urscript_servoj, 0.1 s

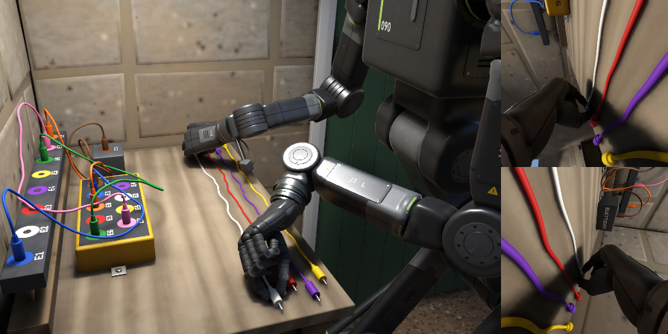R joints -4 28 -23 106 -36 -71 14, 398 -371 11, 9 -80 -60, 99 10 1, 0, tips 15 36 124, 15 60 126, 6 44 72, -10 40 63, -21 40 57. L joints 4 12 -50 103 -51 -105 26, 323 200 12, -9 79 -60, -99 -12 0, 0, tips 15 -36 124, 16 -59 125, 6 -43 71, -10 -40 63, -21 -39 57. Torso joints 369. Base. Camera 465 724 460, -18 -90 -41, -98 19 2
servoj([-0.0734, 0.4827, -0.4014, 1.8548, -0.6359, -1.2412, 0.2367]) # right
rq_move(254) # right
set_thumb([0.015, 0.036, 0.124]) # right
set_index([0.015, 0.060, 0.126]) # right
set_middle([0.006, 0.044, 0.072]) # right
set_ring([-0.010, 0.040, 0.063]) # right
set_little([-0.021, 0.040, 0.057]) # right
servoj([0.0635, 0.2079, -0.8650, 1.7992, -0.8980, -1.8398, 0.4562]) # left
rq_move(254) # left
set_thumb([0.015, -0.036, 0.124]) # left
set_index([0.016, -0.059, 0.125]) # left
set_middle([0.006, -0.043, 0.071]) # left
set_ring([-0.010, -0.040, 0.063]) # left
set_little([-0.021, -0.039, 0.057]) # left
set_torso([0.369])
set_base([0.000, 0.000, 0.0000])

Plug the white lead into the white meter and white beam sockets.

servoj([-0.0745, 0.4832, -0.4011, 1.8531, -0.6310, -1.2428, 0.2353]) # right
rq_move(255) # right
set_thumb([0.017, 0.053, 0.118]) # right
set_index([0.019, 0.040, 0.119]) # right
set_middle([0.006, 0.044, 0.069]) # right
set_ring([-0.010, 0.040, 0.061]) # right
set_little([-0.020, 0.039, 0.056]) # right
servoj([0.0631, 0.2071, -0.8654, 1.7996, -0.8971, -1.8408, 0.4558]) # left
rq_move(255) # left
set_thumb([0.017, -0.052, 0.118]) # left
set_index([0.018, -0.042, 0.119]) # left
set_middle([0.006, -0.043, 0.069]) # left
set_ring([-0.010, -0.040, 0.060]) # left
set_little([-0.021, -0.039, 0.055]) # left
